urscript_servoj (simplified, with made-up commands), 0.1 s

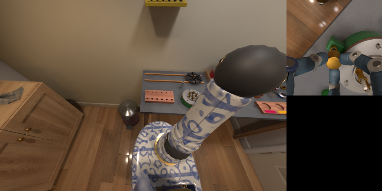R joints 28 11 -21 123 6 46 -58, 306 -262 96, 1 0 -100, 99 10 1, 18, tips 0 -18 145, 14 9 144, -14 8 144. Torso joints 537. Base. Camera 11 147 672, 56 -3 -83, -5 -100 0
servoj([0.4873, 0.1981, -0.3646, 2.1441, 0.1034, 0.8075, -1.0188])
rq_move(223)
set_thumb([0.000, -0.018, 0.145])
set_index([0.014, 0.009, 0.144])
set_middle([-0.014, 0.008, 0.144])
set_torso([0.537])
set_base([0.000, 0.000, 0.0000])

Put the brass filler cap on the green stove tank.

servoj([0.4887, 0.2049, -0.3633, 2.1478, 0.1072, 0.7976, -1.0219])
rq_move(249)
set_thumb([0.000, -0.006, 0.139])
set_index([0.001, 0.000, 0.136])
set_middle([-0.001, 0.000, 0.137])
